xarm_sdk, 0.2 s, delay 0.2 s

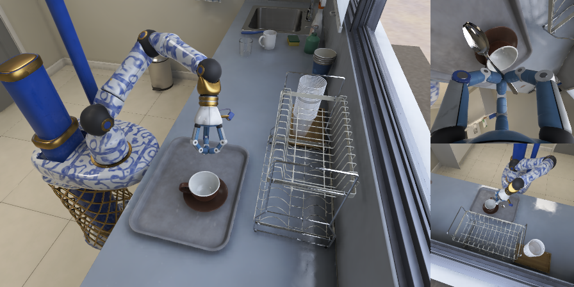R 480 -49 1049, 9 -55 -83, 35 -77 54, 4, tips 0 -11 132, 11 6 132, -6 2 132. Camera 671 -597 1660, -20 68 -70, 97 26 -3
arm.set_servo_cartesian([480.2, -48.6, 1048.7, 147.0, 7.0, 19.9])
arm.set_gripper_position(24)
arm.move_thumb(0.0, -10.5, 131.7)
arm.move_index(11.3, 6.0, 131.6)
arm.move_middle(-6.4, 2.1, 131.7)

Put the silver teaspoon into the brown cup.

arm.set_servo_cartesian([493.4, -107.0, 1058.0, 141.6, 13.2, 35.3])
arm.set_gripper_position(0)
arm.move_thumb(0.0, -8.7, 130.3)
arm.move_index(7.3, 4.2, 129.4)
arm.move_middle(-2.6, 1.3, 129.4)
